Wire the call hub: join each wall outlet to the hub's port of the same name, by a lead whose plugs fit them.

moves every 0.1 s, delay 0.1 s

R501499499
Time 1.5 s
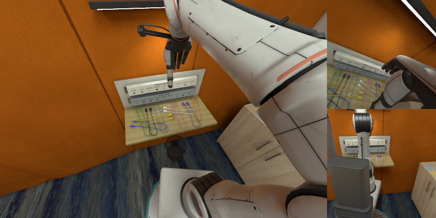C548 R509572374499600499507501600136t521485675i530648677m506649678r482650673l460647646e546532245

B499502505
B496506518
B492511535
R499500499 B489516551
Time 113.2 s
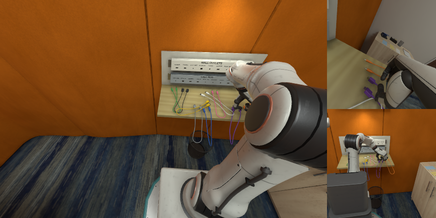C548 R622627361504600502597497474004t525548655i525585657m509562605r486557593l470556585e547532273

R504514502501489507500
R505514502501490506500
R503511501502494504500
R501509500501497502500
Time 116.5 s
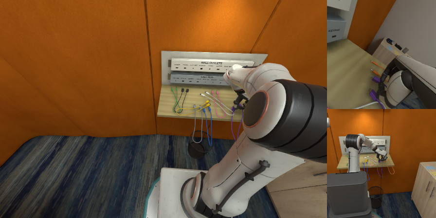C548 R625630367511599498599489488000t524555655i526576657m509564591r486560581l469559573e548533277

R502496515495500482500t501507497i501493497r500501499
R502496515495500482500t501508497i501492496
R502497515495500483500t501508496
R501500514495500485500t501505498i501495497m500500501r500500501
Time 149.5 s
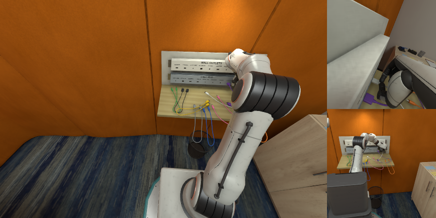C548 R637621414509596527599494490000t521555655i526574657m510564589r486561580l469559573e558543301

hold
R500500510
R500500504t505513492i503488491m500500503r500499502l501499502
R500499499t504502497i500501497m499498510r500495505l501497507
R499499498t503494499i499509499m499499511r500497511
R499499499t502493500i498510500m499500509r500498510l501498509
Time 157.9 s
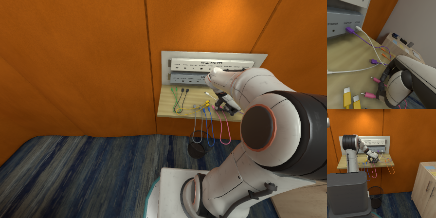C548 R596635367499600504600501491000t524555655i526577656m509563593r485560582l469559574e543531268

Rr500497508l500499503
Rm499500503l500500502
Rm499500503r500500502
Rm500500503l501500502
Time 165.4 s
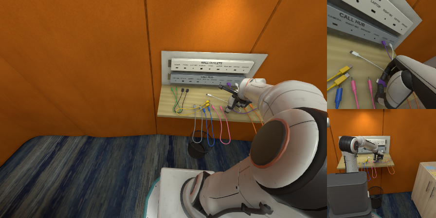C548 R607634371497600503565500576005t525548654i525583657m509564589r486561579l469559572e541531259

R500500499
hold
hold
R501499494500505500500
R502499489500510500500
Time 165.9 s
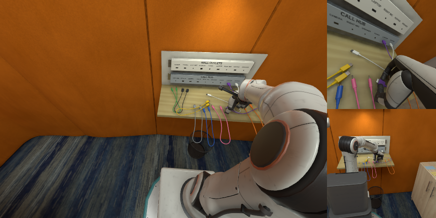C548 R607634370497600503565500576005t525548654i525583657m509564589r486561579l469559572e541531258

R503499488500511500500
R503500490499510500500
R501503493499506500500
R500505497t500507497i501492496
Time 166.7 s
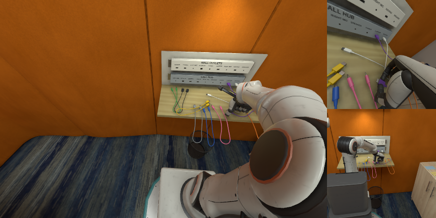C548 R608635365497600503576500565006t525546654i525584657m509564589r486561579l469559572e539531256

Rt500498500i500503500
Rt500494500i499508500m500499502r500499502l500499502
Ri499508500m500499508l500500504
R500500500t500498500i499507500m500497510r500497508l500499505
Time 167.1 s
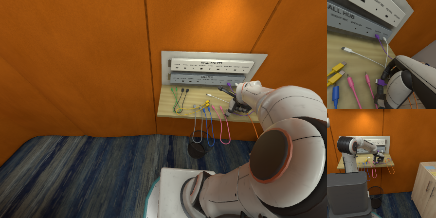C548 R608636365497600503576501565013t525542654i525589656m509563591r486561581l469559574e539531256

Ri499505501m500499510r500498505l501497508
Rt499502500i499503501m500500508r500498509
Rr500499507l501499503
R500499500i500501501r500498504l501500502
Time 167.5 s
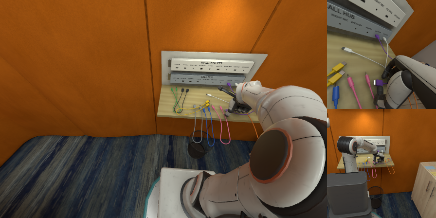C548 R608636365497600503576500565015t524542654i524593656m509562603r486558590l469556582e539531256

R500494500i499500501m500500501r500500502l501500502
R501488499
R501482498i500498500
R502480498i500497499l500499501
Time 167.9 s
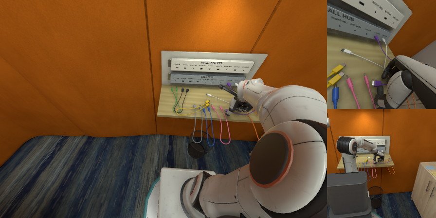C548 R609632365497600503576501565014t524542654i524594657m509562605r486557593l470556584e539531255

R501486499
hold
hold
hold
R512494501500503500500t500501500i500497500
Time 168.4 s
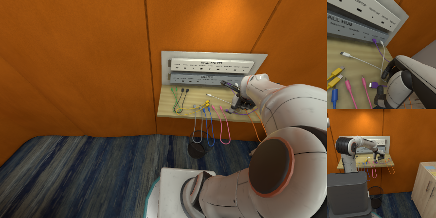C548 R609628365497600503576501565013t524542654i524592656m509562605r486557593l469555585e538531253

R526488503500506500500t500504500i500495500
R538488505501508499500
R545492505501509498500t500503500i500496500
R549497505500509498500t500502500i500497500
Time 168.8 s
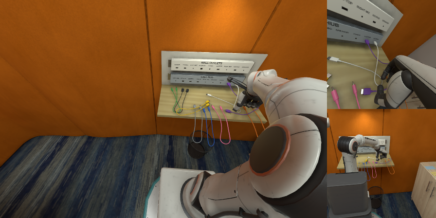C548 R619624366497600504581500559008t524545654i525588656m509562605r486557593l469555585e540531258

R550502506500509499500t500502500
R548509506501509498500t500499499i500498499
R543513505501508497500t501503499i501495498m500500498r500500498l501501498
R533514503501505498500t501500500i500499500m500500501r500500501l501500500
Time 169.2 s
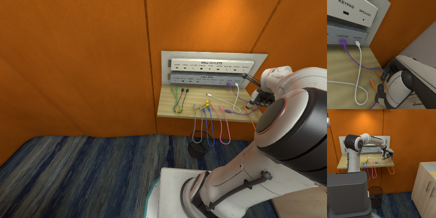C548 R640625369498600504588499547005t524547654i525585656m509562605r486557593l469555585e550532269

R523513502501503498500t500503499i500497499m500500499r500500499l500500499
R512509500t500500501i500502501m499500502r500500501l500500501
Ri500502501
hold
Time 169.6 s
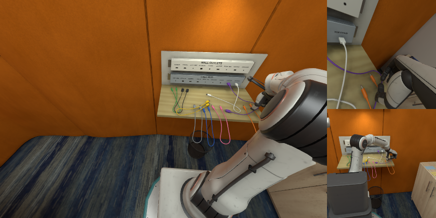C548 R651631369500600504590498543002t525549653i526583656m509561604r486557593l470555584e556534275

hold
hold
hold
R499499500
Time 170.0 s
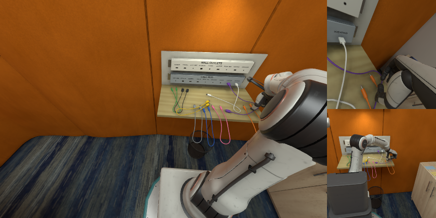C548 R651631370501600505590497542004t525548655i526585657m508561606r486557594l470556585e556534275

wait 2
R499499499
hold
R499500500500501500500
R498505504
R496509508500502500500
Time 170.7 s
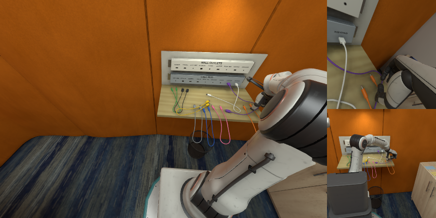C548 R651631370501600505591497542004t525548655i526585657m508561606r486557594l470556585e556534275

R497510507
R498509504500501500500
R499508501
R499507500
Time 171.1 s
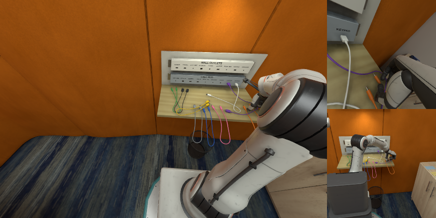C548 R650635372501600504592498540004t525548655i526585657m508561606r486557594l470556585e557535278

hold
hold
R499504499t500505500i500496500
hold
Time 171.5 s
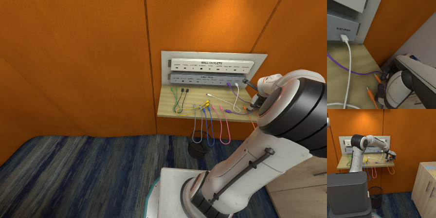C548 R650636373501600505592497540003t525549654i526584656m508561606r486557594l470556585e558535278

Ri500496501
Rt500502501i500496501
Rt500499500i500499500m500501500
Rt500503498i500496498m500501497r500500497l500500498
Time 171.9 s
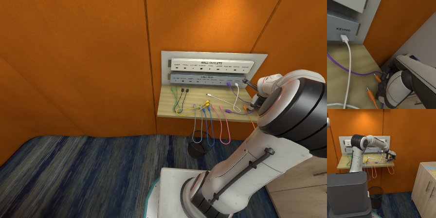C548 R650636373501600505592497540000t525553654i526581656m508561605r486557594l470556585e558535278

Rt501507497i501493497m500499495r500500496l501500496
Rt501508497i501492497m500500495r500500496l501501496
Rm500500495r500500496l501501496
Rm500500495r500500496l501501496
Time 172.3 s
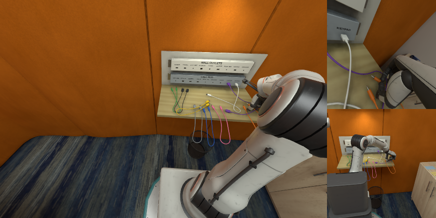C548 R650636373501600505592497540000t525555653i526577654m509561600r486557589l470556580e558535278

Rt501506498i501495498m500500496r500501496
Rm500500496r500501496l500501497
Ri501494498m500500496r499501496l500501497
Rm500500496r499501496l500501497
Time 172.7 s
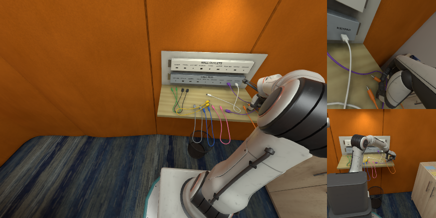C548 R650636373501600505592497540000t525556653i527577655m509562594r487558584l470558576e558535278

hold
R499499499t501507498m500502498r500502498l500501498
R499493497
R499486497501504500500t500506498i501495498m500502498r500502498l500501499
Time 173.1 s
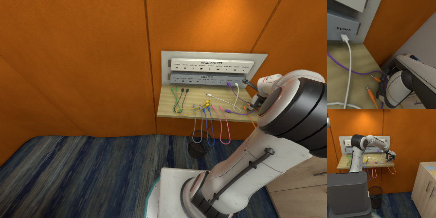C548 R650636372501600505592498540000t525556653i526577655m509563590r486559581l469559573e558535278

R498482498503510501500t500503499i501497499r499502498
R497482499504514501500r499501499
R497483500504516502500t500504499i500496499
R497482500504517502500t500505498i500495498
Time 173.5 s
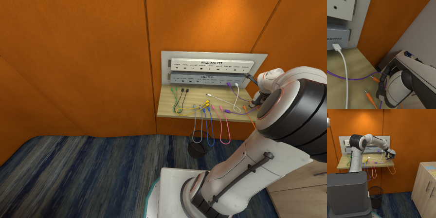C548 R649629372501600509597497525000t525556654i527577656m509564589r485561579l469560572e555534276

R496483500505518502500t501506497i501494497
R496483500505518502500t501508497i501493497
R496484501504518502500t501508496i502492496
R494478505503513501500
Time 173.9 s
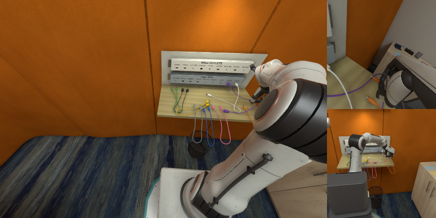C548 R647622373501599517600500497000t525556655i526576656m509564589r485561579l469560572e554534276

R490466509501507501500t501509496
R487458515500503501500
R485459522
R483467530
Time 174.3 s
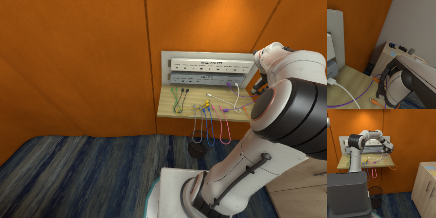C548 R643607378502598519599501487000t525557655i527576656m509564589r485561579l469560572e553534277

R481479537
R483489537
R487495531
R492497519
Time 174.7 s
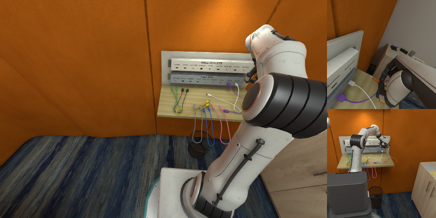C548 R636599393502598518599501487000t525557655i527576656m509564589r485561579l469560572e555536286

R496499508
R499499501
Rt500506497i500494497
R500499499501500500500t500504498i500496498
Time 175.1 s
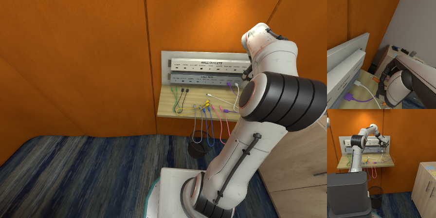C548 R634599397501598518599501487000t525557655i527576656m509564589r485561579l469560572e555538290

Rm500500501
Rr500500501
Rl501499501
hold
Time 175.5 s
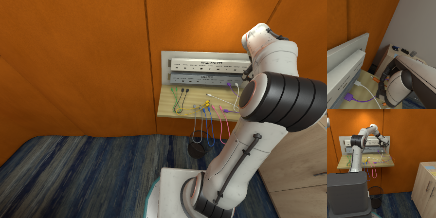C548 R634599397501598519599501487000t524557655i527576657m509564589r486561580l469560572e555538290

R500499498
hold
hold
hold
R500497508500499500500
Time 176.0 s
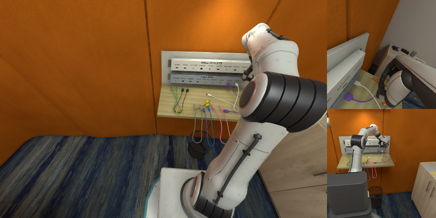C548 R635599397501598519599501487000t524557655i527576657m509564589r486560580l469559573e555538290

R500495518500498500500
R500496521500498500500
R500496519
R500496514501499500500i501495498
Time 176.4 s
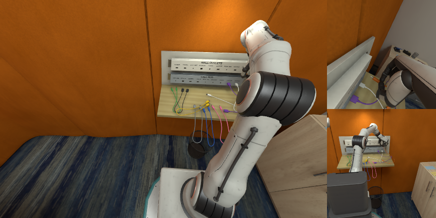C548 R635598404501598518599501490000t524557655i527576657m509564589r486560580l469559573e557541295

R500497509i500496498
R500498506
R500499505
R500499504i501496498
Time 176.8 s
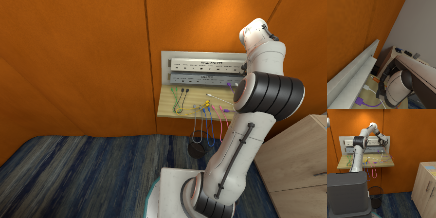C548 R635597409500598519600501490000t524557655i526576657m509564589r486560580l469559573e559543299

R500499503
R500497501503500499500
R500495499505500499500
R500493498506500499500
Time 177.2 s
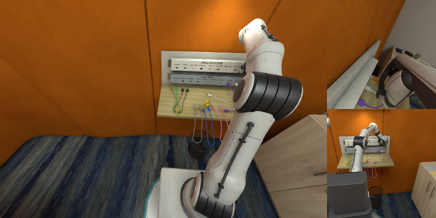C548 R635597410501598522600501490000t524557655i527576657m509564589r486560580l469559573e559544300

R500494499506500500500
R499496501
R499498502
Ri501495497
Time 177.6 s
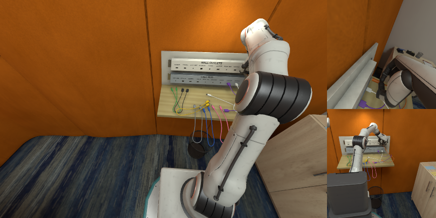C548 R635595411501596528600501490000t524557655i526577657m509564589r486560580l469559573e558541297

Rt501505497i501494497
Rt501506496i501493496r500501499l500500499
Rt501507496i501492496
Rt502510495i502490494
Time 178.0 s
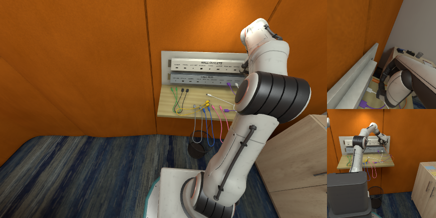C548 R635595411501596528600501490000t524556655i526577657m509564589r486561580l469559573e558542297

R500499501t502512494i502489493
R500499503t503514493i503486492
R500499504t503516492i503484491l501501500
R500498505t503517490i503483489
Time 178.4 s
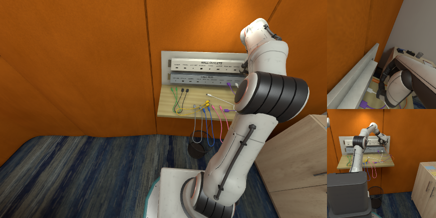C548 R635595412501596528600501490000t524557655i526577657m509564589r486561580l469559572e558542298

R499498506t503518490i502481488
R498498507m500500499
R499498508500499499500
R500499507
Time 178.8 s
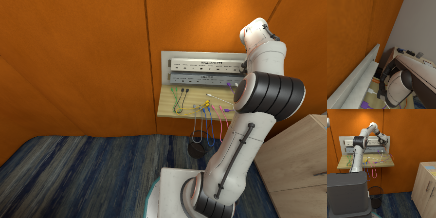C548 R636595413501596528599501490000t521557655i526577657m509564589r486561580l469560572e559543299

R500499508t506519489
R500498509
R500498511
R500498513
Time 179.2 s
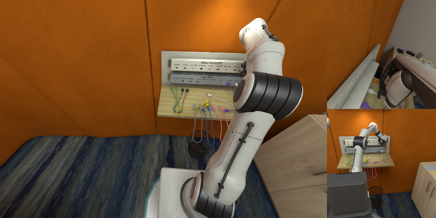C548 R636595414502596527599501490000t521557655i526577657m509564589r486561580l469560572e559544301

hold
hold
R500499505t505514492i503485491
R500499498t502505498i501495498
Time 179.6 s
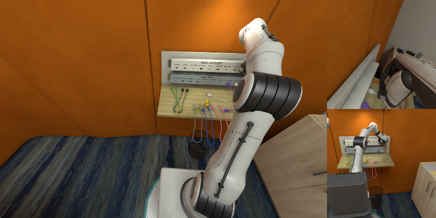C548 R636595415502596527599501490000t521557655i526577657m509564589r486561580l469560572e559544302

R500499497t500499500i500501500
R500499497t500498500
Rt500497500i500503500
R500498497t500497500m500500501r500500501l500500501
